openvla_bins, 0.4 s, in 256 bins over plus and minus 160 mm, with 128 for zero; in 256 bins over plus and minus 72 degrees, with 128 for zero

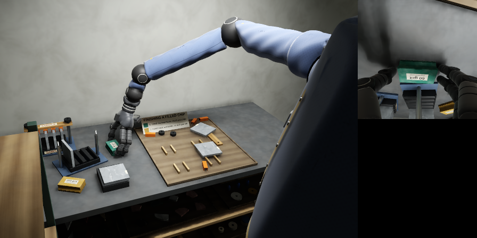R -295 121 1409, -37 90 24, 52 42 -74, 101, tips 0 -63 176, 15 61 178, -15 61 178. Camera 1654, 5 -88 -46

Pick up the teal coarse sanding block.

128 128 128 128 128 128 151 128 133 128 128 124 128 128 124 128
